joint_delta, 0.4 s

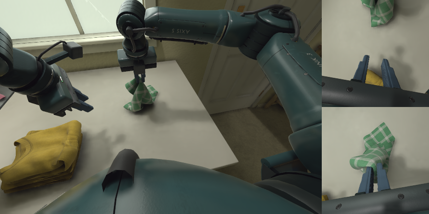R joints 99 20 -89 94 -97 89 74, 502 -36 946, 28 0 -96, -1 -100 0, 9. L joints 93 51 -74 132 84 -89 10, 391 133 970, 37 -18 -91, -89 -36 -29, 28. Torso joints 299. Base. Head -14 48. Camera 105 -19 1225, 64 -16 -75, -24 -97 0

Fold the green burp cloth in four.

R463517493586522505568497 B500500500
